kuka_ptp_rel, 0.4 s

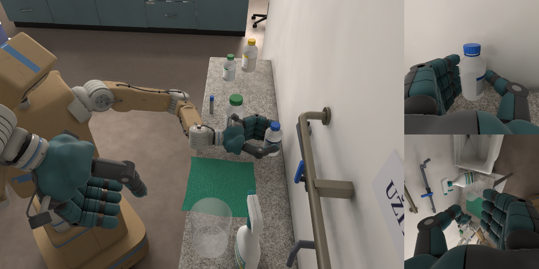R joints 111 16 50 52 -112 173, 667 58 1221, 31 54 -78, -50 -61 -62, 50, tips 0 -39 180, 43 36 183, 14 36 183, -14 36 183, -43 36 183. L joints 14 65 113 -15 -79 164, 593 655 944, 62 78 -6, 79 -62 0, 55, tips 0 44 180, 43 -37 183, 14 -37 183, -14 -37 183, -43 -37 183. Torso joints 293. Camera 1040 -38 1735, -55 45 -70, 64 77 0

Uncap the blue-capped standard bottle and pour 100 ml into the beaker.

R: GRIP(50.3)
L: PTP_REL {A1 3.92, A2 -5.32, A3 8.06, A4 -3.24, A5 -1.94, A6 -10.36}
L: GRIP(40.2)
